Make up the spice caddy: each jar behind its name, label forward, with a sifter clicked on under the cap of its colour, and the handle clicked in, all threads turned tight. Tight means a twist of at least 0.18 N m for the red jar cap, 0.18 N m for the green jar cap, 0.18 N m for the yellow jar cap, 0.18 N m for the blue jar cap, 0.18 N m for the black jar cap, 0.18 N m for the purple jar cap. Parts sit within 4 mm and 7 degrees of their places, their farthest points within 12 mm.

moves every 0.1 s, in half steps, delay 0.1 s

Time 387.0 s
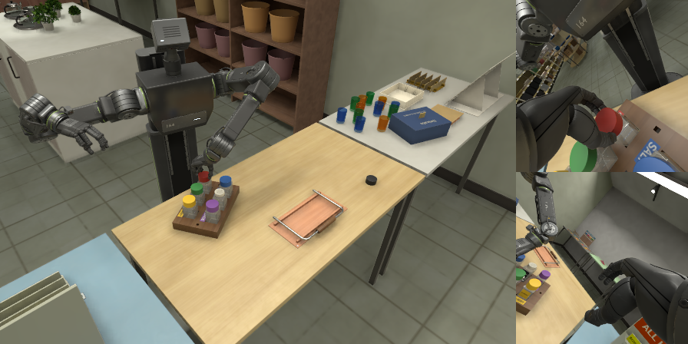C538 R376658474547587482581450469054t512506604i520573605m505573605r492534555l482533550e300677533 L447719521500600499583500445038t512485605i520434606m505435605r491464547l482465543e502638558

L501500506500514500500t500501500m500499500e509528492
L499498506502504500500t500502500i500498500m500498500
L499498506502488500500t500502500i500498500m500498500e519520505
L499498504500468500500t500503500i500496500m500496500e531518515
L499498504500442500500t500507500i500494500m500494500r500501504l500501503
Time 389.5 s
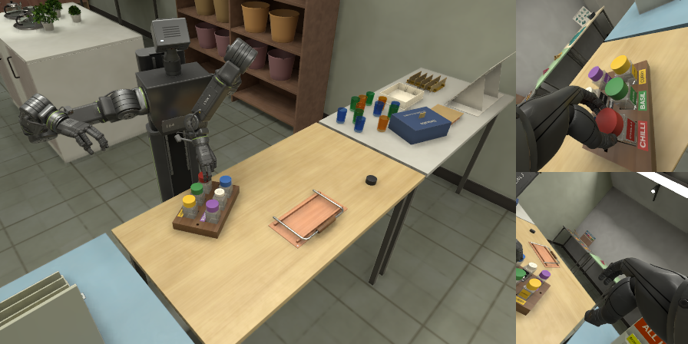C538 R377658474547587482581450469054t512506604i520573605m505573605r492534555l482533550e300677533 L447719521500600500453500588041t512489605i520435606m505436605r491466555l482467550e482618561

L500500502500496500500t502480496i499511498m500509497r500500498l500499499
L498500502500512500500t504463488i498517496m500515494l501500498
L500498502500532500500t505458483i498521494m499519493r500500497l501500498
L500498502500558500500t504462486i498520495m499517494l501500498
L500498502500580500500t503469490i498519495m500516495r500500498l501500498e557500527
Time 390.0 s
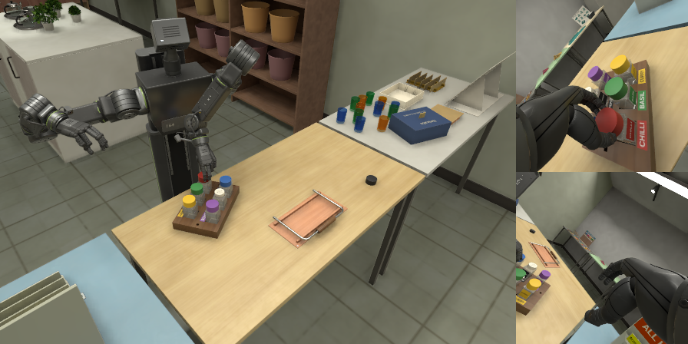C538 R376658474547587482581450469054t512506604i520573605m505573605r492534555l482533550e300677533 L447719521500600500465500594036t512485604i520436605m504437604r491466553l482467547e486619562

L500500502500596500500t502477494i499514497m501510497r500500498l500500498
L500500502498604500500t501484497i499510498m500507499r500500498l500500498e565502535
L501500504498606500500t501488498i499508499m500505499r500500498l500500498
L501500504500606500500t501489498i499507499m500504499r500500498
L499500504500606500500t501490499i500506500r500499498l500499498
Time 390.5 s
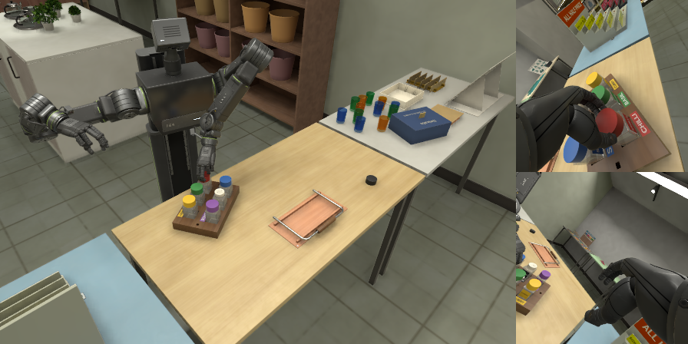C538 R377658474547587482581450469054t512506604i520573605m505573605r492534555l482533550e300677533 L447719521501600500540500592038t513487604i520436605m505437605r492467549l482467544e498619568

L499498504500606500500t501487498i500507499m500505499l500499499
L499498504500608502500t501480496i499511498m500508498
L501500504500608502500t501476495i499512498m500510498r500499499l500499499
L501498504500608502500i499513498e499520480
L501498506500606502500t501477495r500499499e514538475
